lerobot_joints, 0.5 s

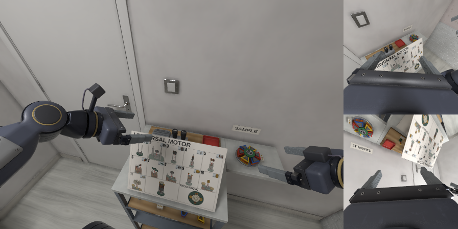R joints -7 -25 -8 118 15 53 122, 353 -207 389, 55 50 -66, -69 72 -3, 110. L joints -8 -31 -8 119 19 50 125, 343 204 430, 66 -53 -54, -64 -77 -1, 110. Torso joints 584. Base. Camera 52 21 748, 74 19 -64, 25 -97 0
{"right_j1.pos": -6.6, "right_j2.pos": -25.0, "right_j3.pos": -8.3, "right_j4.pos": 118.4, "right_j5.pos": 14.7, "right_j6.pos": 53.1, "right_j7.pos": 121.8, "right_grip.pos": 100, "left_j1.pos": -8.0, "left_j2.pos": -31.5, "left_j3.pos": -8.2, "left_j4.pos": 119.3, "left_j5.pos": 19.2, "left_j6.pos": 50.4, "left_j7.pos": 124.7, "left_grip.pos": 100, "t1.pos": 584.3, "forward.pos": 0.0, "left.pos": 0.0, "turn_left.pos": 0.0}

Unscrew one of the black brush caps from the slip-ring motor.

{"right_j1.pos": -6.6, "right_j2.pos": -25.1, "right_j3.pos": -8.2, "right_j4.pos": 118.4, "right_j5.pos": 14.7, "right_j6.pos": 53.1, "right_j7.pos": 121.9, "right_grip.pos": 100, "left_j1.pos": -8.0, "left_j2.pos": -31.5, "left_j3.pos": -8.2, "left_j4.pos": 119.3, "left_j5.pos": 19.2, "left_j6.pos": 50.4, "left_j7.pos": 124.7, "left_grip.pos": 100, "t1.pos": 584.3, "forward.pos": 3.7, "left.pos": -16.3, "turn_left.pos": 0.4}
